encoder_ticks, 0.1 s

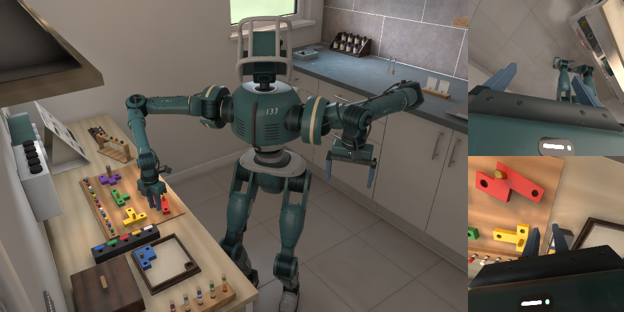R joints 101 70 -122 114 -96 68 -128, 388 -338 89, 0 0 -100, 15 99 0, 26. L joints -1 116 17 113 120 -93 28, 345 380 355, 0 0 -100, 0 -100 0, 110. Torso joints 380. Base. Camera 1339 466 1013, -78 -36 -51, -40 92 -4
3195,2847,662,3339,960,2827,589,26,2033,3368,2245,3329,3415,987,2365,110,380,0,0,2048

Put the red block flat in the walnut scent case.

3201,2988,653,3452,901,2863,575,26,2033,3368,2245,3330,3414,987,2365,110,380,0,0,2048
